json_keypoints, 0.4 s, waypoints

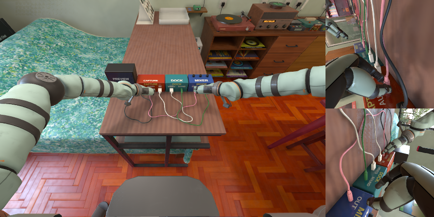R 590 -197 96, 78 0 -63, 0 100 0, 12, tips 13 22 105, 13 57 105, 6 37 62. L 638 68 36, 78 -9 -62, 11 99 0, 0, tips 15 -29 105, 16 -46 106, 5 -37 54. Base. Head 0 49. Camera 110 -2 572, 59 0 -81, 0 -100 0
{"right": {"points": [496.7, -196.3, 171.6, 589.8, -212.7, 96.0, 589.9, -180.6, 95.9], "thumb": [12.6, 22.1, 104.9], "index": [13.2, 56.8, 105.4], "middle": [5.7, 36.8, 62.1]}, "left": {"points": [544.8, 78.2, 110.6, 639.2, 77.5, 35.8, 636.9, 57.6, 35.8], "thumb": [14.7, -28.8, 105.5], "index": [16.1, -46.1, 106.4], "middle": [5.3, -36.8, 53.7]}, "base": [0.0, 0.0, 0.000], "head": [-0.002, 0.853]}

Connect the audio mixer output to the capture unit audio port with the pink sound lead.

{"right": {"points": [498.4, -195.4, 170.9, 591.3, -211.4, 95.1, 591.4, -179.9, 95.0], "thumb": [12.8, 22.2, 104.9], "index": [13.2, 56.6, 105.4], "middle": [5.7, 37.0, 62.1]}, "left": {"points": [556.5, 86.3, 111.2, 650.0, 80.8, 35.5, 646.6, 61.1, 35.4], "thumb": [15.2, -53.2, 96.0], "index": [17.5, -23.6, 95.9], "middle": [5.3, -37.3, 53.0]}, "base": [0.3, -0.1, 0.000]}
